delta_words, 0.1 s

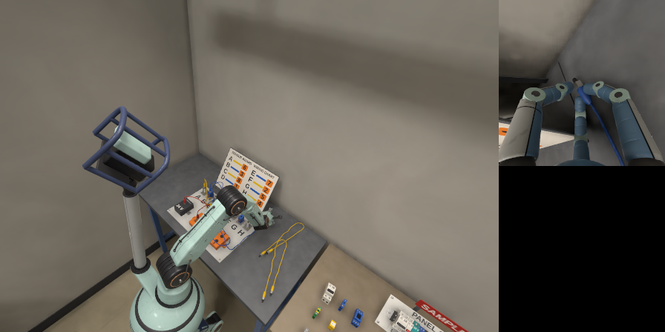R 215 1183 928, 31 65 70, -28 76 -58, 17, tips 0 -23 147, 13 3 146, -12 4 146. Base. Camera 1191, 5 64 77, 100 -7 0

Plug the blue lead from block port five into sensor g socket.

R down 1 tipaway 0 close 15t500500500i492502498m509501497 B500500500
